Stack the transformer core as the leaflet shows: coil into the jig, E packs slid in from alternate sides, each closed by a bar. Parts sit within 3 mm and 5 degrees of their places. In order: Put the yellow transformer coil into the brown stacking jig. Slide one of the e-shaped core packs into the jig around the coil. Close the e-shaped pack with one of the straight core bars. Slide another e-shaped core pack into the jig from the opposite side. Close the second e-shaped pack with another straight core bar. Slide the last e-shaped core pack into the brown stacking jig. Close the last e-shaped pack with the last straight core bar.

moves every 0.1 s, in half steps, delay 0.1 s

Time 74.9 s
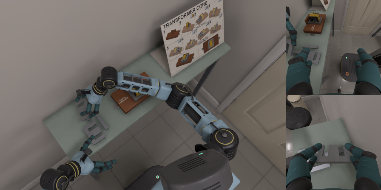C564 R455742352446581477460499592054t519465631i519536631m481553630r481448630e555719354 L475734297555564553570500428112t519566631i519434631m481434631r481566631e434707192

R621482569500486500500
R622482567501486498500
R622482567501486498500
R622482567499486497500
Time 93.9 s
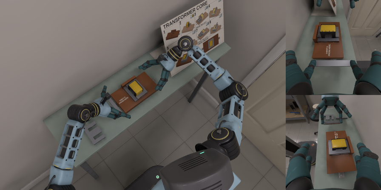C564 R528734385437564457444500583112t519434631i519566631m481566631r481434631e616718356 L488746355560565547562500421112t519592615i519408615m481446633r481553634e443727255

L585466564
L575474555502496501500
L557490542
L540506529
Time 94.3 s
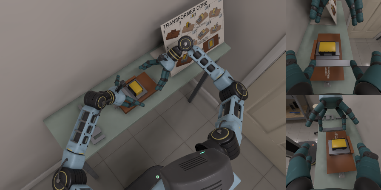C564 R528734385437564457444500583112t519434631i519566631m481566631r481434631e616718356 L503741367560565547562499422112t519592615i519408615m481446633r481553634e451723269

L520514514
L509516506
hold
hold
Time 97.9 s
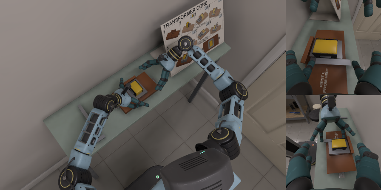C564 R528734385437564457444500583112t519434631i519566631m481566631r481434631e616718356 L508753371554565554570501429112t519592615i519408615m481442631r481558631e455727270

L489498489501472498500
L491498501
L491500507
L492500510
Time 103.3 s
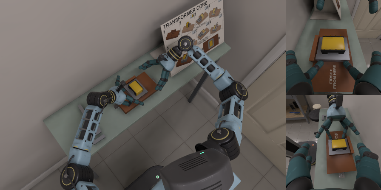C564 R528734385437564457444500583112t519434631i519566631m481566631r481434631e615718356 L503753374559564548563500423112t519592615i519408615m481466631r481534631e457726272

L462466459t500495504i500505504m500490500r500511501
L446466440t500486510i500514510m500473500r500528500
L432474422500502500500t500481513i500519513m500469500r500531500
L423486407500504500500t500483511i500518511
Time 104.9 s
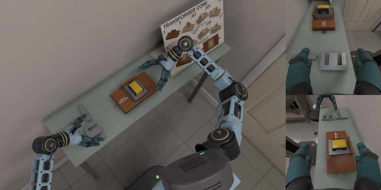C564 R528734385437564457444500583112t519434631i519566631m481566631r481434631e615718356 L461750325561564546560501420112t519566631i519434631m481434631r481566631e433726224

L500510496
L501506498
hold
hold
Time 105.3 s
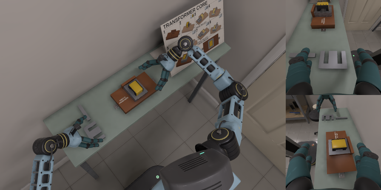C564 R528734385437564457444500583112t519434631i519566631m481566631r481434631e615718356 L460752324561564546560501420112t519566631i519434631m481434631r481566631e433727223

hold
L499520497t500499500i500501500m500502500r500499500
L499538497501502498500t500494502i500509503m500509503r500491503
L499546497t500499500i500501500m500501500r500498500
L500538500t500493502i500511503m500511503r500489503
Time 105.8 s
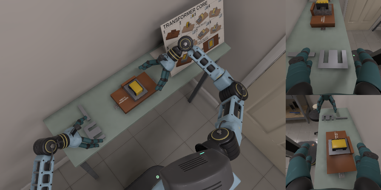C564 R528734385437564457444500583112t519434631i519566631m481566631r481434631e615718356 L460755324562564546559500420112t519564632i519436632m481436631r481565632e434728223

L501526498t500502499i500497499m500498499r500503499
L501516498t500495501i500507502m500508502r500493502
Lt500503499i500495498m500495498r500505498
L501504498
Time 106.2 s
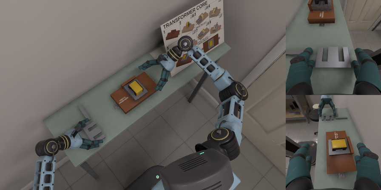C564 R528734385437564457444500583112t519434631i519566631m481566631r481434631e615718356 L460761324562564545559500419105t519562632i519440633m481440633r481560633e435730223

hold
Lt500502499
hold
hold
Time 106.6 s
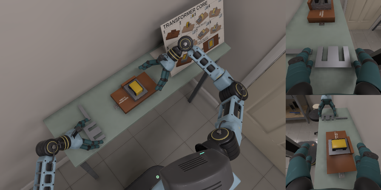C564 R528734385437564457444500583112t519434631i519566631m481566631r481434631e615718356 L460762324562564545559500419112t519564631i519436632m481437631r481564631e435730223

Lt500489500i500511500m500512500r500489500
Lt500488500
Lt500489500i500510500m500511500r500489500
Lt500490499i500509499m500506499r500490499
Lt500489500i500510499m500498500r500502500
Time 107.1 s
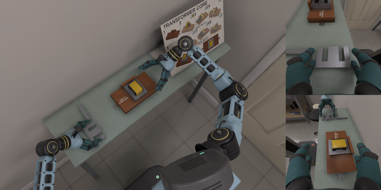C564 R528734385437564457444500583112t519434631i519566631m481566631r481434631e615718356 L460762324562564545559500419090t519553631i519446632m481445631r481555631e435730223

Lt500489500i500510499r500503500
Lt500489500i500511500
Lt500495500i500510500
Lt500495500i500505500
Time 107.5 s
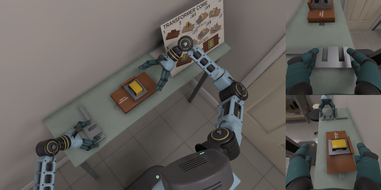C564 R528734385437564457444500583112t519434631i519566631m481566631r481434631e615718356 L460761324562564545559500419067t519540631i519457631m481443631r481557631e435730223

Li500505500
Lt500492499i500510499m500513502r500487502
Lt500499500i500502500m500505500r500495500
Lm500502500r500489500
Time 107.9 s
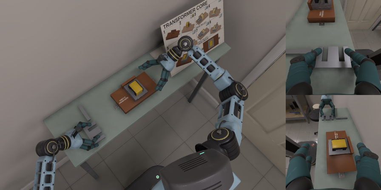C564 R528734385437564457444500583112t519434631i519566631m481566631r481434631e615718356 L460762324562564545559500419054t519535631i519464631m481445631r481556631e435730223

Lt500491499i500514498m500516502r500485502
Lt500479495i500531491m500535500r500466500
Lt500470490i500543482m500552494r500451494
Lt500480492i500530486m500548494r500454494
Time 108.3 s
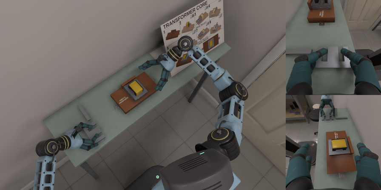C564 R528734385437564457444500583112t519434631i519566631m481566631r481434631e615718356 L460762324562564545559500419020t519520629i519484628m481446632r481552632e435730223

Lt500520504i500474506m500521499r500480499
Lm500524498r500477498
Lm500528497r500474497
Lm500531497r500470497
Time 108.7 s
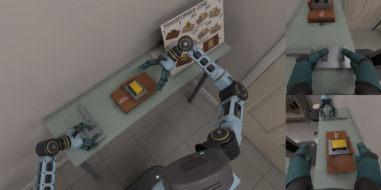C564 R528734385437564457444500583112t519434631i519566631m481566631r481434631e615718356 L460762324562564545559500419039t519530630i519475630m481447630r481553631e435730223

Lm500534496r500467496
Lm500537496r500464496
Lm500540495r500461495
Li500499500m500543494r500458494
Lm500546492r500455493
Lm500548492r500452492
Lm500550491r500450491
Lm500552490r500448490
Lm500554489r500446489
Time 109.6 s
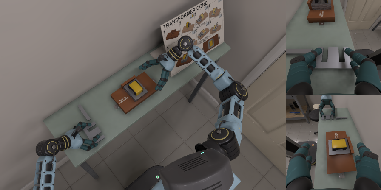C564 R528734385437564457444500583112t519434631i519566631m481566631r481434631e615718356 L460762324562564545559500419054t519535631i519465631m481447630r481552630e435730223

Lm500556488r500443488
hold
hold
Lr500444488
Lr500444488
Lm500557488
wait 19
L501482498
L504464501
L515446517
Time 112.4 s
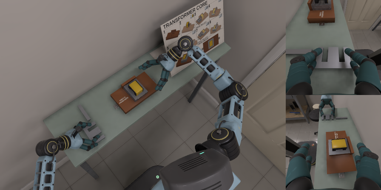C564 R528734385437564457444500583112t519434631i519566631m481566631r481434631e615718356 L460760324562564546559500419054t519535631i519465631m481448630r481552630e435730223

L530438533500498500500
L549442556
L562452572500496500500
L570460584
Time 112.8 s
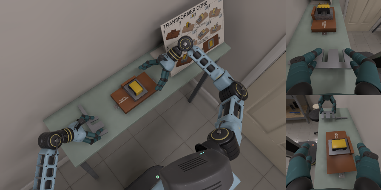C564 R528734385437564457444500583112t519434631i519566631m481566631r481434631e615718356 L464752329562564546560500420054t519535631i519465631m481448630r481552630e434728228

R501498498 L573464587500496500500
L573464587500496500500
L574464585
L572464584502496501500
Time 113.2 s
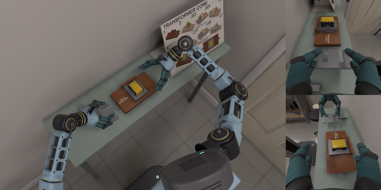C564 R528734385437564457444500583112t519434631i519566631m481566631r481434631e615718356 L476746345561564546561499421054t519535631i519465631m481448630r481552630e437727244

L572466584502496501500
L567470580502496501500
L560478571
L546494553502496501500
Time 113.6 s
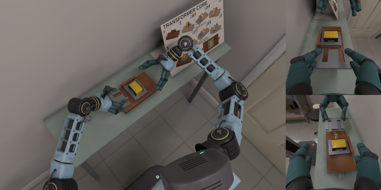C564 R528734385437564457444500583112t519434631i519566631m481566631r481434631e615718356 L490740361560565547562499422054t519535631i519465631m481448630r481552630e444723260

L531508536
L515514517
L506514507
L501508498
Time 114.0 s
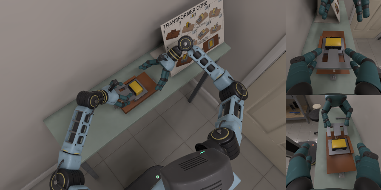C564 R528734385437564457444500583112t519434631i519566631m481566631r481434631e615718356 L496742368559565548563500423054t519535631i519465631m481448630r481552630e449722267

hold
hold
hold
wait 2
Lt500515500i500487500
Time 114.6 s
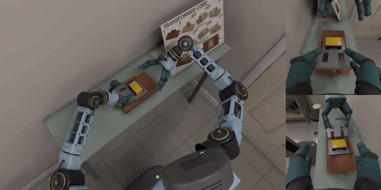C564 R528734385437564457444500583112t519434631i519566631m481566631r481434631e616718356 L496743368559565548564500423054t519535631i519465631m481448630r481552630e450722267

Lt500515502i500490501
Lt500521499i500484499
Lt500525495i500483497
Lt500527492i500483497
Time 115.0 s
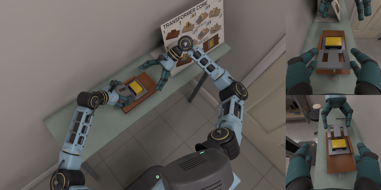C564 R528734385437564457444500583112t519434631i519566631m481566631r481434631e615718356 L496743368559565548564500423079t519550632i519455632m481448630r481552630e450722267

Lt500522492i500484496
Lt500516493i500486496
Lt500513493i500489496
Lt500511494i500491497
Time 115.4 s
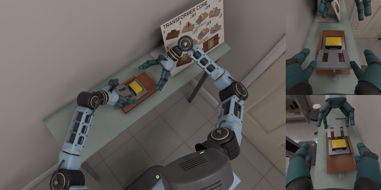C564 R528734385437564457444500583112t519434631i519566631m481566631r481434631e615718356 L496743368559565548564500423112t519581622i519434627m481448630r481552630e450722267

Lt500509494i500493498
hold
hold
hold
hold
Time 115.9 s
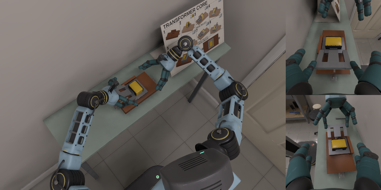C564 R528734385437564457444500583112t519434631i519566631m481566631r481434631e615718356 L496743368559565548564500423112t519591616i519426624m481448630r481552630e450722267

hold
L500496496
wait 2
L507504503
L512512507501500498500
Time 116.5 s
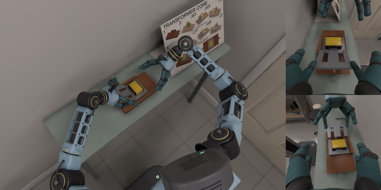C564 R528734385437564457444500583112t519434631i519566631m481566631r481434631e615718356 L496743368559565548564500423112t519591616i519426624m481448630r481552630e449722267

L511520504
L503526499
L498526495
L496524494
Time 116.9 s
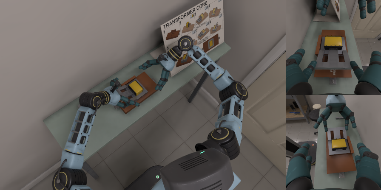C564 R528734385437564457444500583112t519434631i519566631m481566631r481434631e615718356 L497747369559564548563500423112t519591616i519426624m481448630r481552630e451724268

L498518495
L500514496
L500508496
hold
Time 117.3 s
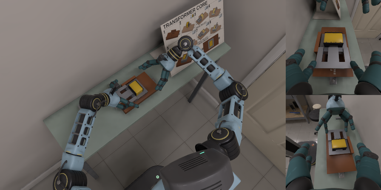C564 R528734385437564457444500583112t519434631i519566631m481566631r481434631e615718356 L497750369559564549564500423112t519591616i519426624m481448630r481552630e451726267

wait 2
L501498498
L503500499
L504500501
L507500503
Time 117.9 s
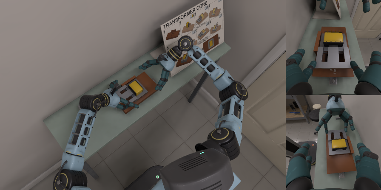C564 R528734385437564457444500583112t519434631i519566631m481566631r481434631e615718356 L497750369559564549564500423112t519591616i519426624m481448630r481552630e451726267

L509498506
L511498504
L511498504500502500500
L511498504
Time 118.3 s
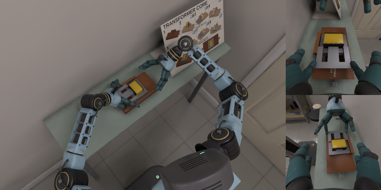C564 R528734385437564457444500583112t519434631i519566631m481566631r481434631e615718356 L498750370559564549564500423112t519591616i519426624m481448630r481552630e452726268

L509498506
L509498506
L509498506
L511498504
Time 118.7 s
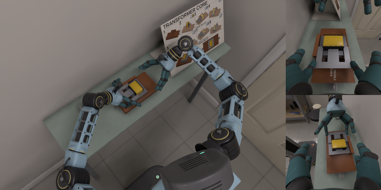C564 R528734385437564457444500583112t519434631i519566631m481566631r481434631e615718356 L500750372560564548563500422112t519591616i519426624m481448630r481552630e454725270

L511498504
L507498503
hold
hold
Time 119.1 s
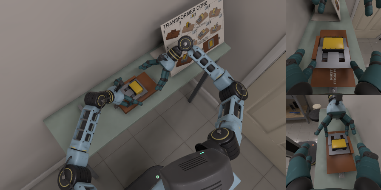C564 R528734385437564457444500583112t519434631i519566631m481566631r481434631e615718356 L501750373560564548563500422112t519591616i519426624m481448630r481552630e455725271

hold
Li500495498m500533499r500468499
Lm500498501r500502501
Li500495498m500500502r500500502
Li500495498m500502502r500498502
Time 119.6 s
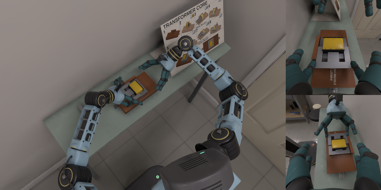C564 R528734385437564457444500583112t519434631i519566631m481566631r481434631e615718356 L502750373560564548563500422112t519591616i519422623m481446630r481554630e455725271

Lm500503503r500497503
Li500496498m500501502r500498502
Li500496498m500499502r500501502
hold
Li500496498m500492498r500508498
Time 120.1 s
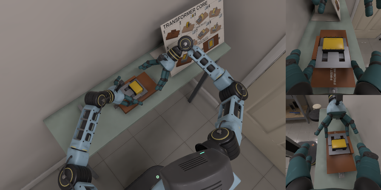C564 R528734385437564457444500583112t519434631i519566631m481566631r481434631e615718356 L502750373560564548563500422112t519591616i519417621m481445632r481555632e455725271

Li500496497
Li500496497
Li500496497
hold
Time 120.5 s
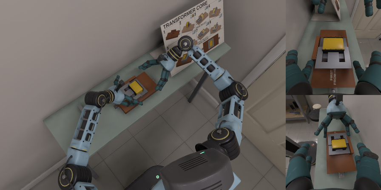C564 R528734385437564457444500583112t519434631i519566631m481566631r481434631e615718356 L502750373560564548563500422112t519591616i519411617m481438631r481562631e455725271

Li500497498r500501500
hold
hold
hold
L499500497
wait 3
L488498487
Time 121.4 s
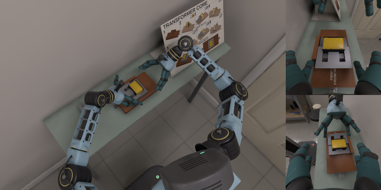C564 R528734385437564457444500583112t519434631i519566631m481566631r481434631e615718356 L501751373560564548563500422112t519591616i519408615m481437631r481563631e455725271

L475498475500498500500
L471500471
L475500475
hold
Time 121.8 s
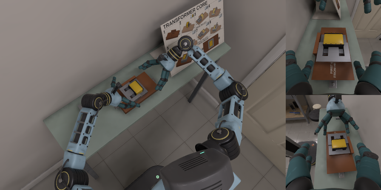C564 R528734385437564457444500583112t519434631i519566631m481566631r481434631e615718356 L498751370559564549564500423112t519591616i519408615m481437631r481563631e452725268

L494500493
hold
hold
hold
Lm500507501r500493501
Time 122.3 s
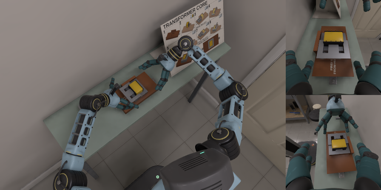C564 R528734385437564457444500583112t519434631i519566631m481566631r481434631e615718356 L497751369559564549564500423112t519591616i519408615m481437631r481563631e451726267

Lm500515503r500486503
Lr500486503
Lm500513502r500487502
Lm500510501r500490501
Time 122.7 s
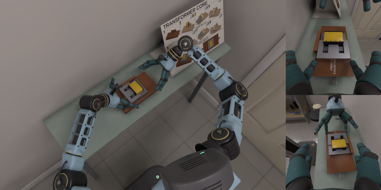C564 R528734385437564457444500583112t519434631i519566631m481566631r481434631e615718356 L497751369559564549564500423112t519591616i519408615m481449633r481551633e451726267

Lm500508500r500492500
Lm500506499r500494499
Lm500505499r500495499
Lm500505499r500495499
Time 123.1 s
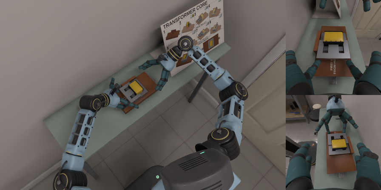C564 R528734385437564457444500583112t519434631i519566631m481566631r481434631e615718356 L497751369559564549564500423112t519591616i519408615m481458633r481542633e451726267

Lm500505499r500495499
Lm500505499r500495499
Lm500504499r500495499
Lm500503499r500497499
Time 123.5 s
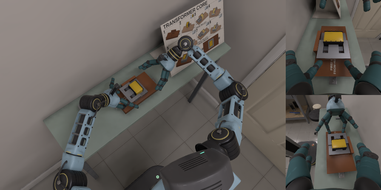C564 R528734385437564457444500583112t519434631i519566631m481566631r481434631e615718356 L497751369559564549564500423112t519591616i519408615m481464632r481537632e451726267

Lr500498499
L504498500
L507498503
L509498506
L509498506
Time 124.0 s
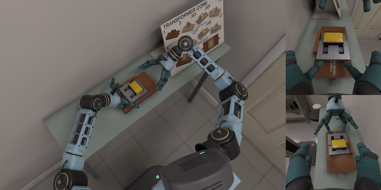C564 R528734385437564457444500583112t519434631i519566631m481566631r481434631e615718356 L497751369559564549564500423112t519591616i519408615m481466631r481534631e452726267

L509498506
L511498504
L511498504m500499499
L510498506r500499500
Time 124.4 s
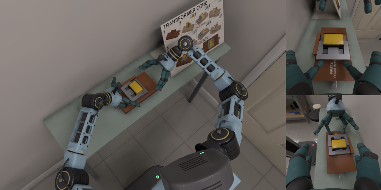C564 R528734385437564457444500583112t519434631i519566631m481566631r481434631e615718356 L499751371559564549563500423112t519591616i519408615m481466631r481534631e453725269

L510498506
L510498506
L510498506
L510498506m500501501
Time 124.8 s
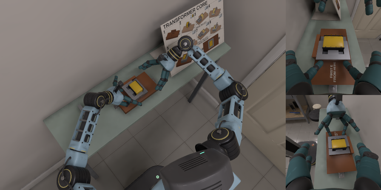C564 R528734385437564457444500583112t519434631i519566631m481566631r481434631e615718356 L501751372559564549563500423112t519591616i519408615m481465630r481534631e454725270

L510498506
L509500504r500501500
L508500501m500502502
hold
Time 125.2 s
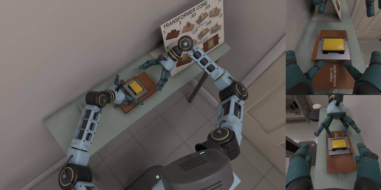C564 R528734385437564457444500583112t519434631i519566631m481566631r481434631e615718356 L502751373559564549564500423112t519591616i519408615m481466631r481534631e455724272

Lm500501501
Lm500500499
L501498498m500499498
R499496497 L499496497t500487509i500522513m500477499r500524500
R490486492 L491486490t500475516i500526516m500469500r500532500
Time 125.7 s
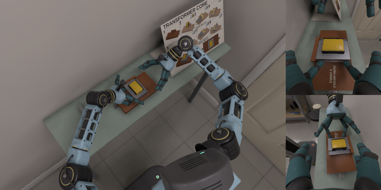C564 R528734385437564457444500583112t519434631i519566631m481566631r481434631e615718356 L503751374559564549564500423112t519591616i519409615m481466631r481535631e456725272

R477476487 L480474479r500534498
R452480475503500499500 L465460463m500474497r500518498
R425494466 L454452447500498500500m500476494r500506498
R401508457503498497500 L448450424500498500500i500502501m500492497r500499500
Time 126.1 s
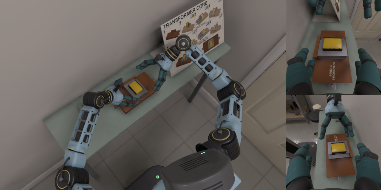C564 R525731383437565457444500583112t519434631i519566631m481566631r481434631e613718357 L500747371559564549564500423112t519568631i519432630m481441633r481567631e453724270

R389514450503498497500 L444452407500496500500t500499500m500499500
R384520446504498495500 L442456397m500503501
R382522445 L441460395500498500500
R381524447503500497500 L442460396498498499500
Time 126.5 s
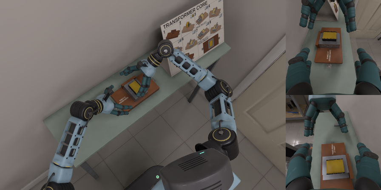C564 R506733376439567457443500582112t519434631i519566631m481566631r481434631e601722360 L491739357558564551566500425112t519566631i519434631m481432631r481567631e442723257

R381524447503500497500 L442460396498498499500
R381524447503498497500 L443460394498498499500
R382524445503498497500 L441458393500498500500
R381524447503498497500 L441460393500498500500
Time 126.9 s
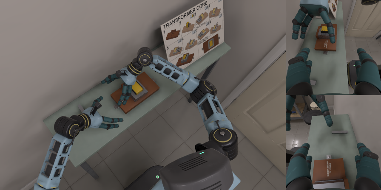C564 R486738367441569458442500581112t519434631i519566631m481566631r481434631e585724360 L480732340557564552567500426112t519566631i519434631m481434631r481567631e434722240

R383524447506500496500 L442460397498498499500
R383524447 L448464404498498499500
R387526449505500498500 L454466415498498499500
R397530455503500497500 L464474432
